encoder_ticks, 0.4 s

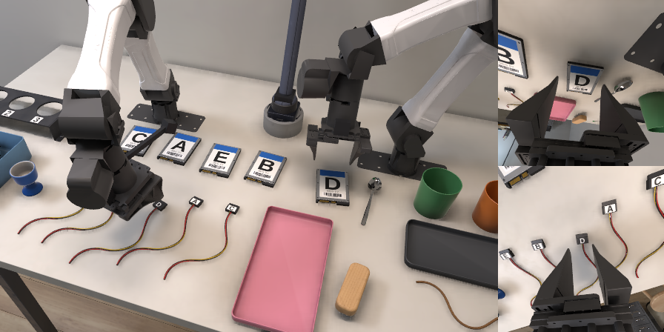R joints 14 27 90 71 83 28, 350 -183 51, -17 8 -98, 24 97 4, 38. L joints 68 -24 138 60 108 75, 135 144 51, 32 3 -95, -13 99 -1, 75. Camera 829 167 659, -69 -21 -69, -30 95 1
2212,2351,3076,2861,2991,2361,38,2822,1777,3621,2734,3274,2898,75

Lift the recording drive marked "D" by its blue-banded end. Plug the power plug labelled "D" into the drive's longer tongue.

2215,2354,3081,2854,2989,2366,38,2848,1784,3629,2729,3279,2927,75
